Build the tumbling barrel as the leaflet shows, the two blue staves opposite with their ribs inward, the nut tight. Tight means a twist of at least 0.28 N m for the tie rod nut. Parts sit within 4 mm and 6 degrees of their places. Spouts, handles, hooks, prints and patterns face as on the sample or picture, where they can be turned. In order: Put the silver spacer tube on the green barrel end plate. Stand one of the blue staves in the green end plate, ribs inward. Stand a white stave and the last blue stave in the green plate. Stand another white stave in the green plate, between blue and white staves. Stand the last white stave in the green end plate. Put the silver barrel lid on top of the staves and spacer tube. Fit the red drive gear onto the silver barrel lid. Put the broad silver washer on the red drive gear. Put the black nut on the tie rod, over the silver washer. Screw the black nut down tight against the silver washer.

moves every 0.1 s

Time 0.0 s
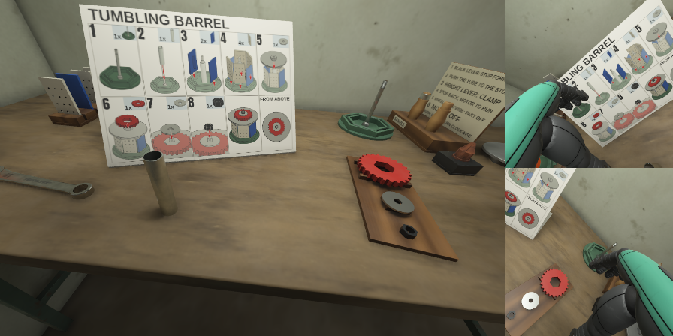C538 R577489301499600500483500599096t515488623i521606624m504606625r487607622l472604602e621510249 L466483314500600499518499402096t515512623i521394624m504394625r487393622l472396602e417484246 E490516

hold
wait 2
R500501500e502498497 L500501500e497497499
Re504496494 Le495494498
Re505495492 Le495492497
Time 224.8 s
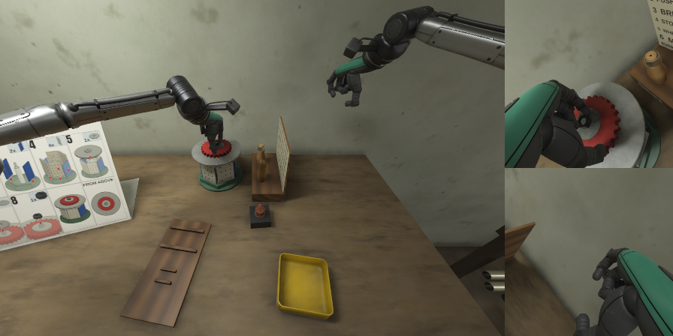C541 R563556389507599508465495594032t516514608i516580609m506543574r490540566l479539559e599520285 L469586375499600500486500401029t515482625i515419626m506456574r490460566l479461560e408531288 E500536

L498500489i501506500
L495500489i500508500
L491500492i500509500
L487500496i499508499
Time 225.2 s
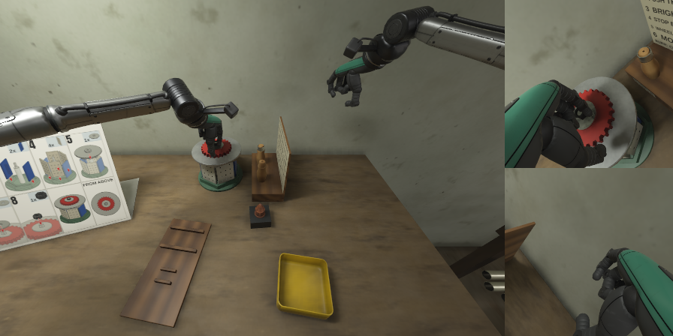C541 R563556389506599508465495594032t516514608i516580609m506543574r490540566l479539559e599520285 L469586371500600500485500401027t515482625i517425626m506456574r490460566l479461560e405531286 E500536

L485500501500499500500
L486500506i498500499
L492500509i499497500
L497500511i499495501
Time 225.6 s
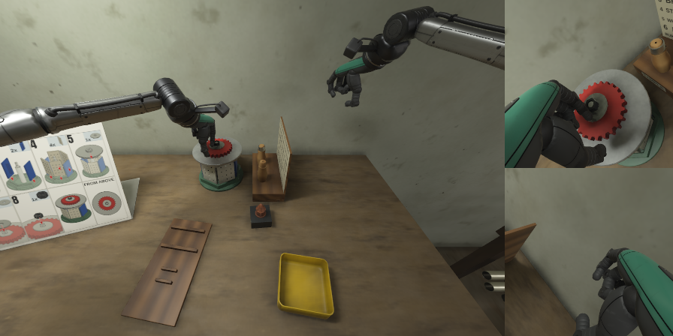C541 R563556389507599508465495594032t516514608i516580609m506543574r490540566l479539559e599520285 L464586373500600500486500401024t515482625i515430624m506456574r490460566l479461560e403532285 E500536

L503500511i500494501
L507500509i500495501
L510500507
L513500503i501496500
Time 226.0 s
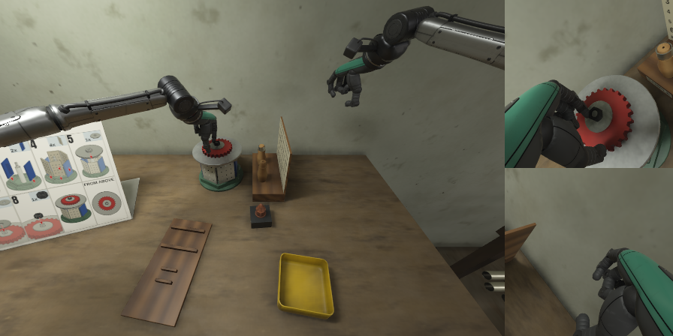C541 R563556389507599508465495594032t516514608i516580609m506543574r490540566l479539559e599520285 L464586376500600500486500401027t515482625i514424626m506456574r490460566l479461560e407532287 E500536

L513500498i501499500e506496503
L512500494
L508500490i501503500
L503500489i501503500
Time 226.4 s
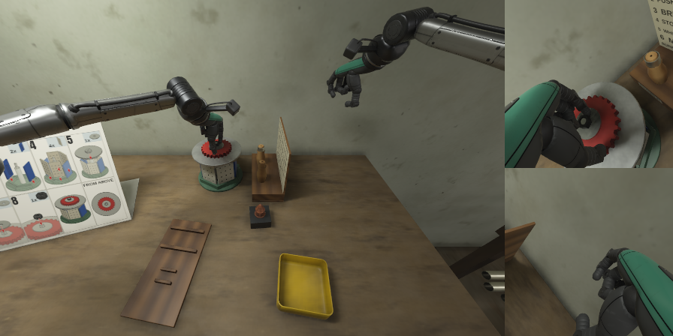C541 R563556389507599508465495594032t516514608i516580609m506543574r490540566l479539559e599520285 L470587375500600500486500401029t515482625i515420626m506456574r490460566l479461560e408531288 E500536

L498500489i501505500
L494500489i500507499
L490500492i499508499
L487500496i499508499
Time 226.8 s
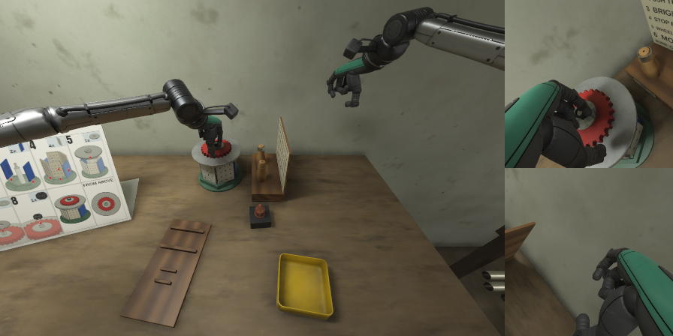C541 R563556389506599508465495594032t516514608i516580609m506543574r490540566l479539559e599520285 L469587371500600500485500401027t515482625i517425625m506456574r490460566l479461560e404531286 E500536

L485500501
L487500506i498500500
L492500510i499498500
L497499511i499497500
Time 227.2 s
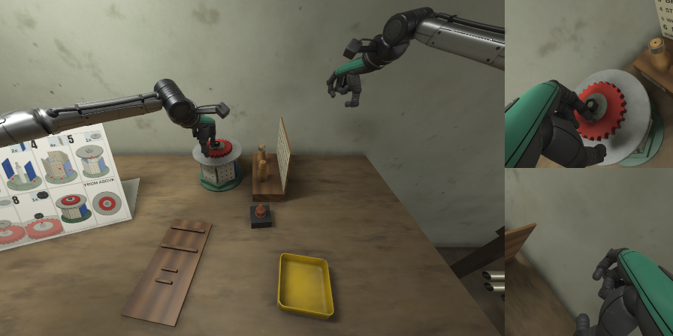C541 R563556389507599508465495593032t516514608i516580609m506543574r490540566l479539559e599520285 L464587373500600500486500401023t515482625i515431624m506456574r490460566l479461560e404532285 E500536

L502499511i499494501
L507500510i499493501
L510500507i500495501
L512500504i500495501
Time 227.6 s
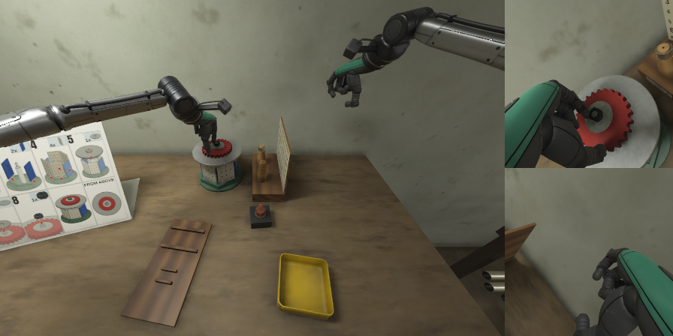C541 R563556389507599508465495594032t516514608i516580609m506543574r490540566l479539559e599520285 L464587377500600500486500401026t515482625i514426625m506456574r490460566l479461560e407532287 E500536

L509500501i501498500
hold
Li501502500
Li501503500
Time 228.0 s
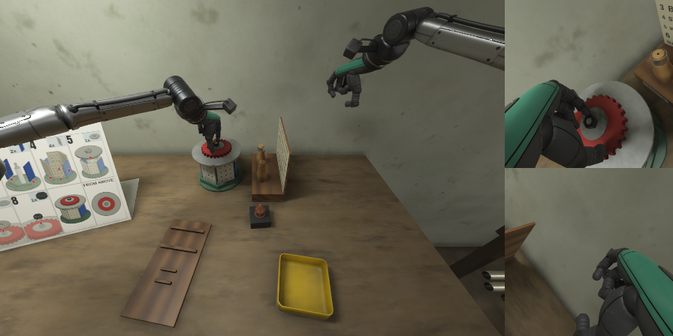C541 R563556389507599508465495594032t516514608i516580609m506543574r490540566l479539559e599520285 L467587377500600500486500401028t515482625i515421625m506456574r490460566l479461560e408532288 E500536

L500500499
L503500497i501504500
L506499493
L506499490i500505500e497496498
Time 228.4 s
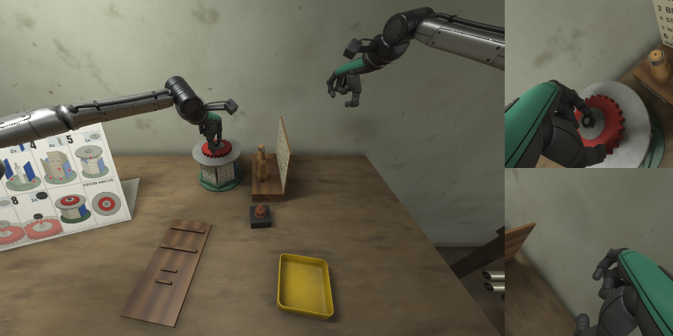C541 R563556389507599508465495594032t516514608i516580609m506543574r490540566l479539559e599520285 L468587376500600500486500401028t515482625i515421626m506456574r490460566l479461560e408532288 E500536

L503499488i500507499e495496497
L499500488e492499495
L494499489i500510499e491498494
L489499492i500507499
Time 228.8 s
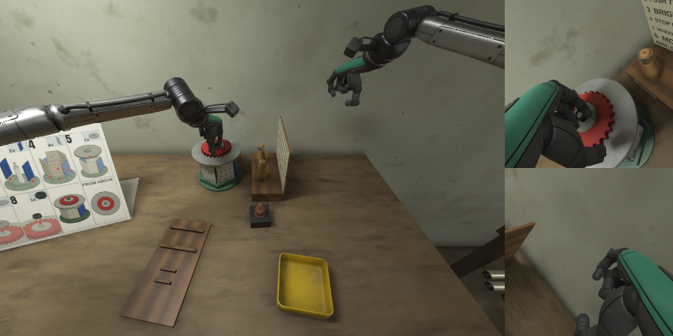C541 R563556389506599508465495594032t516514608i516580609m506543574r490540566l479539559e599520285 L469586371500600500486500401026t515482625i516426625m506456574r490460566l479461560e405531286 E500536

L486499496i499504499
L487501501i499499500
L490500506i499496501
L493499509i500496501
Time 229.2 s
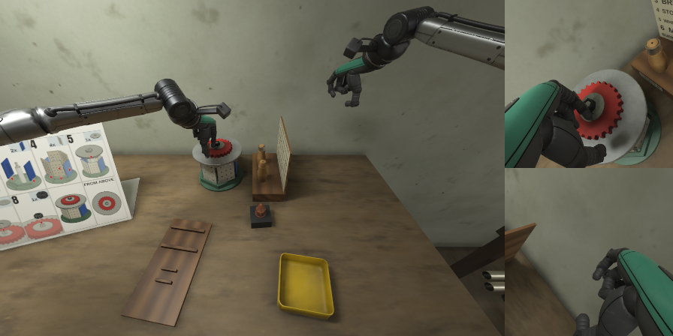C541 R563556389507599508465495594032t516514608i516580609m506543574r490540566l479539559e599520285 L464587371500600500486500401024t515482625i515429625m506456574r490460566l479461560e403531285 E500536

L497499511i500495501
L502500511
L506500510i500495500
L510500507i500495500
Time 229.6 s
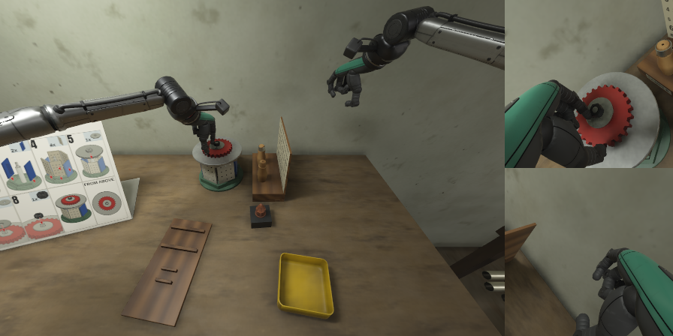C541 R563556389507599508465495594032t516514608i516580609m506543574r490540566l479539559e599520285 L464587376500600500486500401025t515482625i515427625m506456574r490460566l479461560e406532287 E500536

L512499504i500495500
L510497501
L505494500
L501491499i501502500
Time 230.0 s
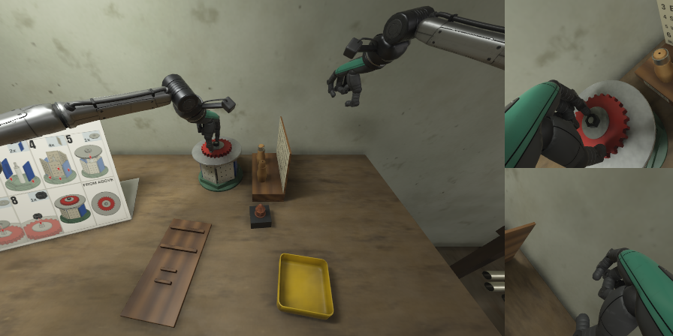C541 R563556389507599508465495594032t516514608i516580609m506543574r490540566l479539559e599520285 L467586377500600500486500401028t515482625i515421625m506456574r490460566l479461560e408531288 E500536

L500491500i501503500
L500493502i500503500
L501495504
L501497503
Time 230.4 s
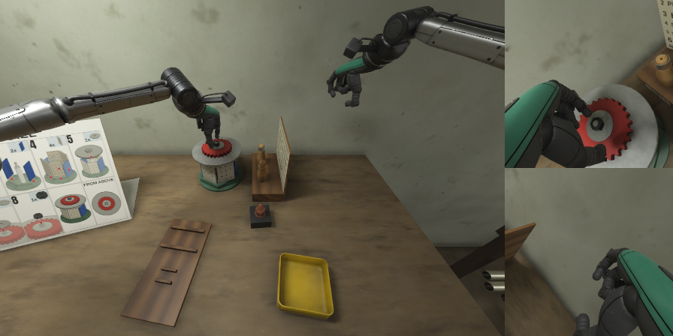C541 R563556389507599508465495594032t516514608i516580609m506543574r490540566l479539559e599520285 L467583378500600500486500401027t515482625i515424625m506456574r490460566l479461560e409530288 E500536

hold
L499499500
hold
hold
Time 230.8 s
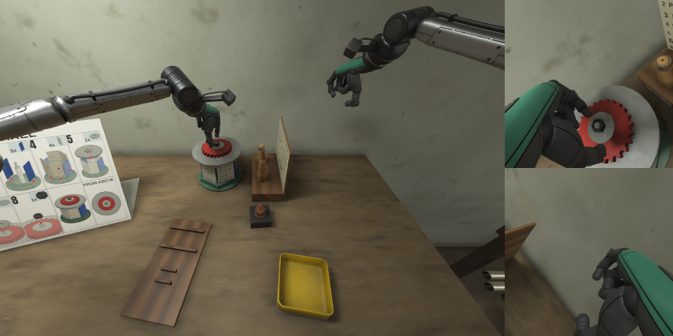C541 R563556389507599508465495594032t516514608i516580609m506543574r490540566l479539559e599520285 L467582378500600500486500401027t515482625i515425625m506456574r490460566l479461560e409530288 E500536

Lt500503501i500496501
Lt499512501i499486501
Lt500522500i500476500
Lt500524498i500477498
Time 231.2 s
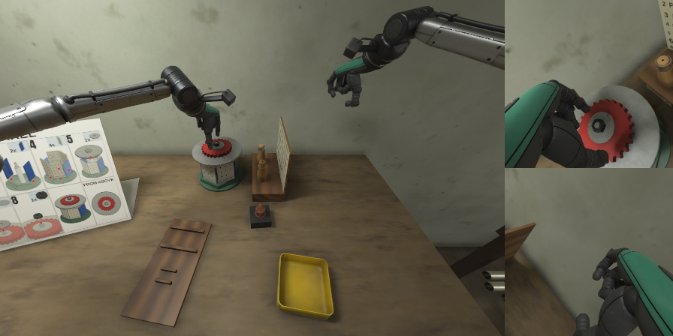C541 R563556389507599508465495594032t516514608i516580609m506543574r490540566l479539559e599520285 L467582378500600500486500401046t515494626i514410627m506456574r490460566l479461560e409530288 E500536

Lt500519497i501485497
hold
hold
hold
hold
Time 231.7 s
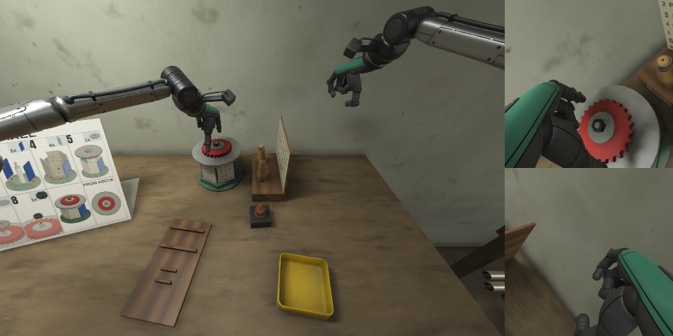C541 R563556389507599508465495594032t516514608i516580609m506543574r490540566l479539559e599520285 L467582378500600500486500401072t515512623i515395624m506456574r490460566l479461560e409530288 E500536

L500500500500498500500t500492502i500503501
L500500500500496500500t500487501i500508501
L500500501500495500500t500485500i500511501
L501501501500494500500t500489496i500512499e503497501
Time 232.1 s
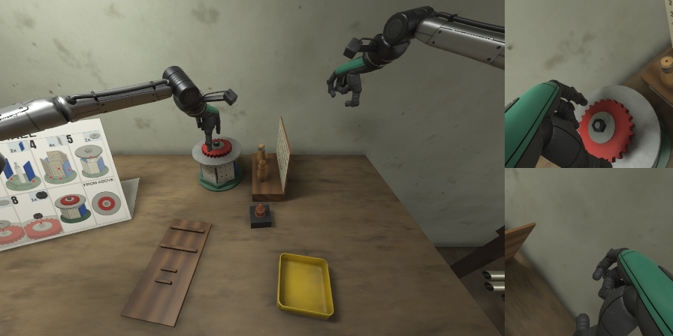C541 R563556389507599508465495594032t516514608i516580609m506543574r490540566l479539559e599520285 L467582379500600500491500400055t515500624i515403625m506456574r490460566l479461560e410530289 E500536

L501501501500492500500t500490490i500512491
L500501500500491500500t501488484i500514484
L500501501500490500500i501511485
L500501501500489500500t501489491i501510491
